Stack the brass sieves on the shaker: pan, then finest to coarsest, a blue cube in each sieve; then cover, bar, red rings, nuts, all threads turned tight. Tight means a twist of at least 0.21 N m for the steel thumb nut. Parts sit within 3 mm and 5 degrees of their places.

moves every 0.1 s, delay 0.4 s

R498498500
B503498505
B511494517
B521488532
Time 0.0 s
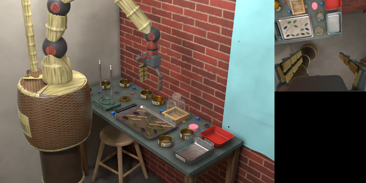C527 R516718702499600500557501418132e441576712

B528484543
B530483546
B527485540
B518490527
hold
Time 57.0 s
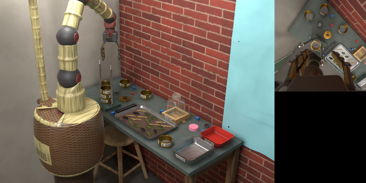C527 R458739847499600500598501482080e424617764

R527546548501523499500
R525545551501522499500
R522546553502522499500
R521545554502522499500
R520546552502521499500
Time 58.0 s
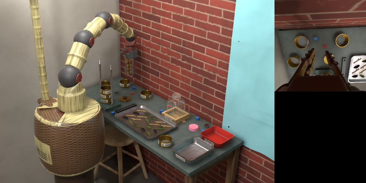C527 R487786894499600499559499419040e448666811

R500515501
hold
hold
hold
R500505498500494500500
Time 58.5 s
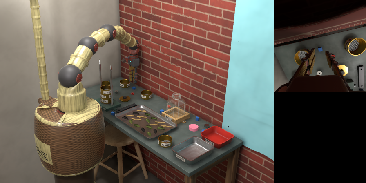C527 R490803903500600499549500413040e451683817

R500511498500488500500
R500517498500485500500
R500518498500486500500
R500518498500490500500
R500515498
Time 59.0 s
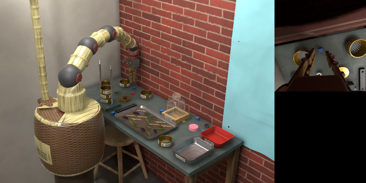C527 R490806902500600500556500417040e451685818

R500507499
hold
hold
R499497498501500500470
hold
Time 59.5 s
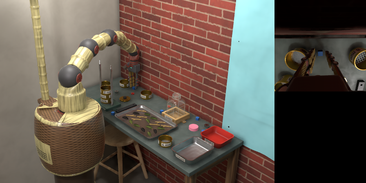C527 R490815902500600499567500426040e452691819

R500498498500500500500
hold
hold
hold
hold
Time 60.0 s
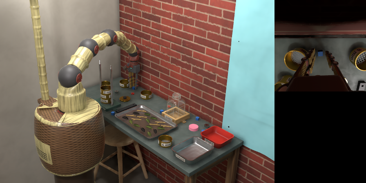C527 R490815902500600500567500426040e452691819

hold
hold
hold
hold
hold
